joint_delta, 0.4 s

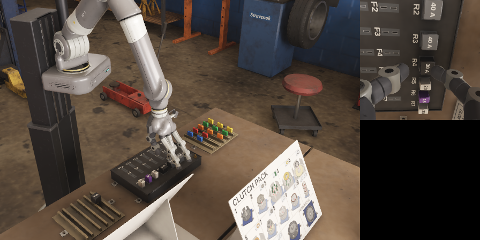R joints 26 39 4 116 -13 24 3, 518 -189 116, 7 -3 -100, 90 -44 7, 31, tips 0 -28 175, 30 113 166, 0 26 178, -30 112 166. Torso joints 908. Base. Camera 878 -1317 983, -21 83 -52, 97 26 2

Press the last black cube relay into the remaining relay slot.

R631488517530492483400502t500499500i500511491m500500500r500512491 B500500500
